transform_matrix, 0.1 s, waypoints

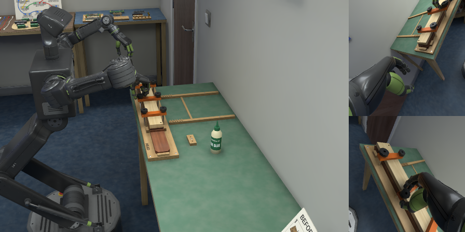R 405 -3 102, 0 -1 -100, 85 53 0, 37, tips 15 21 124, 24 73 125, 6 72 125, -10 40 66, -21 39 60. L 370 436 151, 0 0 -100, -82 58 0, 37, tips 15 -21 124, 23 -73 125, 6 -73 125, -10 -40 66, -22 -39 60. Base. Camera 234 -1685 916, 17 86 -48, 98 -20 0
right matrix: -0.534 0.845 0.004 0.405 0.845 0.534 -0.011 -0.003 -0.012 -0.002 -1.000 0.102; gripper: 0.037; thumb: 0.015 0.021 0.124; index: 0.024 0.073 0.125; middle: 0.006 0.072 0.125; ring: -0.010 0.040 0.066; little: -0.021 0.039 0.060
left matrix: -0.576 -0.817 -0.002 0.370 -0.817 0.576 0.004 0.436 -0.003 0.004 -1.000 0.151; gripper: 0.037; thumb: 0.015 -0.021 0.124; index: 0.023 -0.073 0.125; middle: 0.006 -0.073 0.125; ring: -0.010 -0.040 0.066; little: -0.022 -0.039 0.060
base: 0.000 0.000 0.000

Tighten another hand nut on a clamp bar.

right matrix: -0.690 0.724 -0.001 0.406 0.724 0.690 -0.003 -0.003 -0.001 -0.003 -1.000 0.102; gripper: 0.038; thumb: 0.015 0.020 0.124; little: -0.021 0.039 0.059
left matrix: -0.571 -0.821 -0.001 0.370 -0.821 0.571 0.004 0.437 -0.002 0.003 -1.000 0.151; little: -0.021 -0.039 0.060
base: 0.000 0.001 -0.001
